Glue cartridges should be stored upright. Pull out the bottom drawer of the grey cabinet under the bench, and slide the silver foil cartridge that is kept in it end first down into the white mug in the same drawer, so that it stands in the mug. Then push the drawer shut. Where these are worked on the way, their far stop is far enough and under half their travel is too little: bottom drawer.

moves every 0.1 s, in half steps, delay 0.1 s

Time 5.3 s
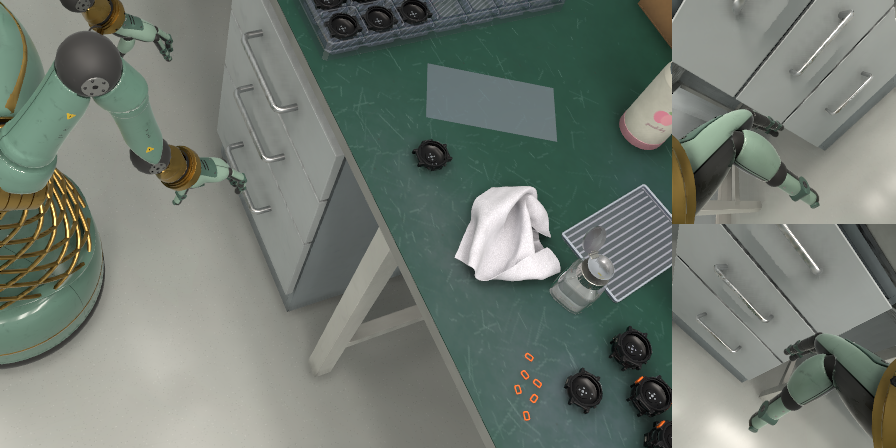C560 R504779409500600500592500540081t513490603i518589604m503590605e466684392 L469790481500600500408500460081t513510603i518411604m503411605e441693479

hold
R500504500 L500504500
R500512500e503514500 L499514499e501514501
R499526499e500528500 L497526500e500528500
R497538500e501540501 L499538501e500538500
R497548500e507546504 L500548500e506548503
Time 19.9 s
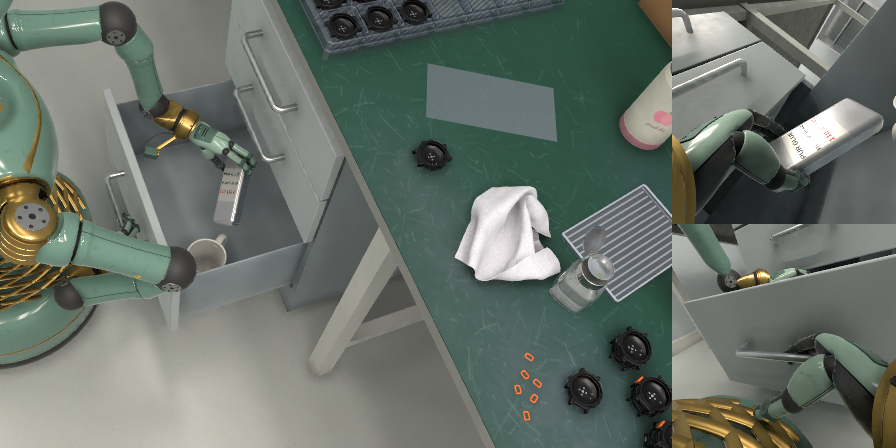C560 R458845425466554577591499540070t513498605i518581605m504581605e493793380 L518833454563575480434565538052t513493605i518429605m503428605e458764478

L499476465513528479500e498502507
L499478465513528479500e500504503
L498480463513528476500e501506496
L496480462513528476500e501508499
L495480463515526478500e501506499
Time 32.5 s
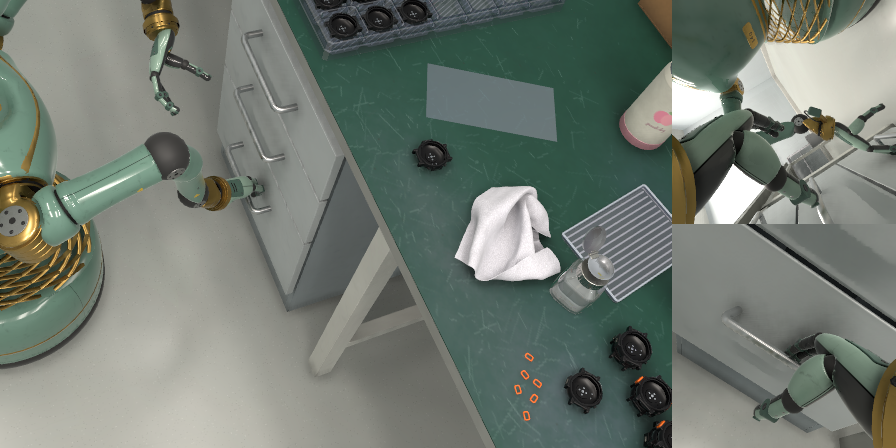C560 R518848449498596528593491536068t513498605i518581605m503577606e487758411 L492796470580533450553500585081t513510603i518412605m503411605e436739499

Rm500509497
R503496500m500510497
R500490500m500511497
R496476499
R493462496t500499500m501512498
R483454491m501509498
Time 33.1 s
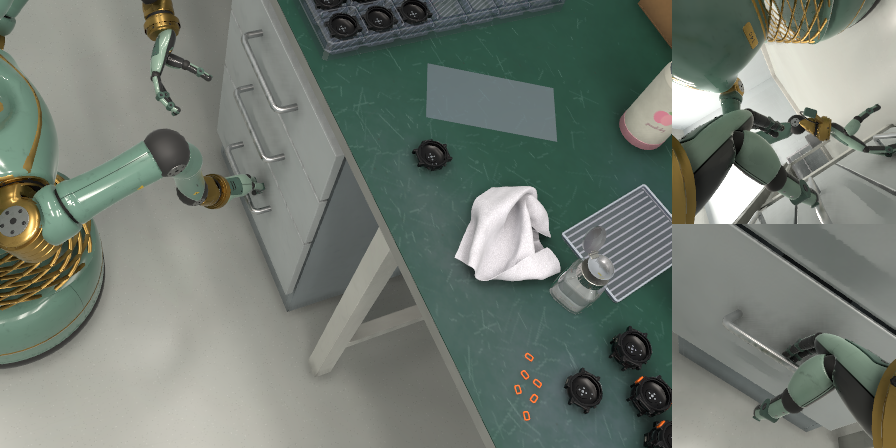C560 R518845449497596528593492536071t513498605i518581605m503582605e486756411 L492796470580533450553500585081t513510603i518412605m503411605e436739499

R469452485t500497500i500502500m501509498
R450458476m500501500
R434466472t500496500i500504500m500498502
R426476469t500496499i500504500
R427484467
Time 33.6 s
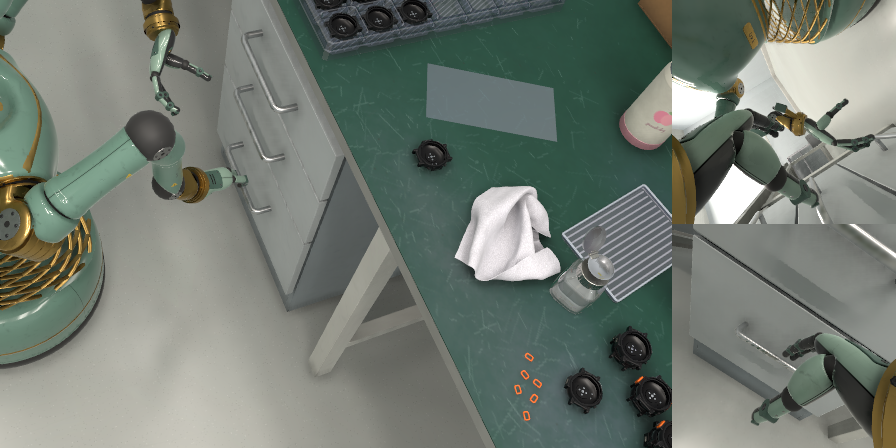C560 R506833444497596528593492536080t513494604i518585605m504589604e481743409 L492796470580533449554500584081t513510603i518412605m503411605e436739500

R437492472t500496499i500503499m500502501
R452496479
R473500487
R490500496i500503499
hold
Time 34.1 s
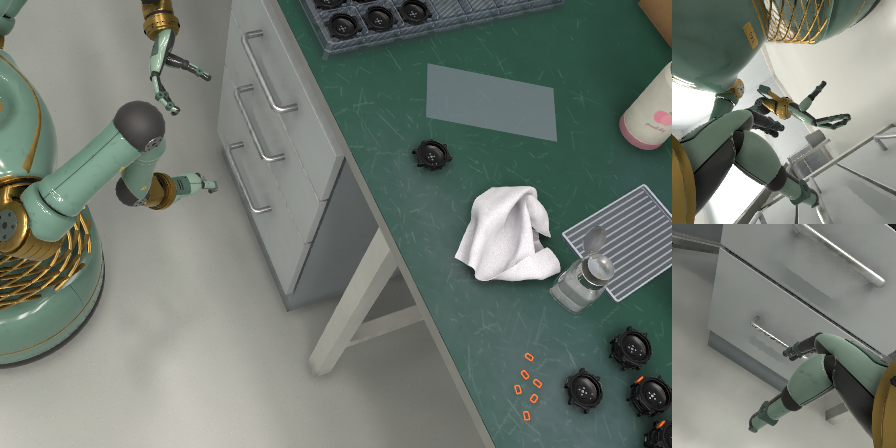C560 R493831438497596528593492536081t513490603i518585605m504590605e477739410 L492796470580533449553500585081t513510603i518412605m503411605e436739499

hold
hold
hold
hold
hold
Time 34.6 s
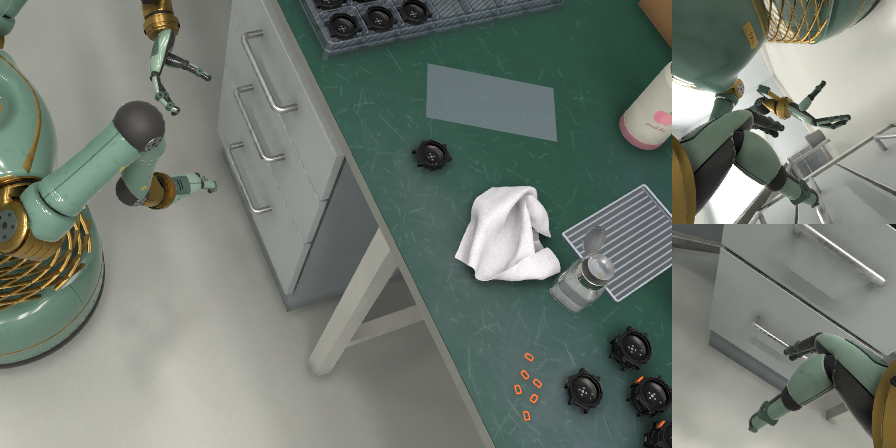C560 R493831438497596528593493536081t513490603i518588604m504590605e477739410 L492796470580533450553500585081t513510603i518412605m503411605e436739499

hold
hold
hold
hold
hold
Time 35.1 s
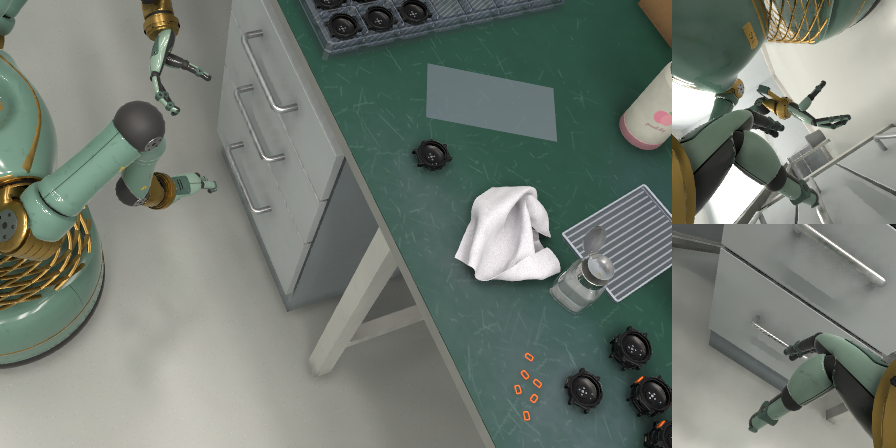C560 R493831438497596528593493536081t513490603i518588604m504590605e477739410 L492796470580533450553500585081t513510603i518412605m503411605e436739499

done
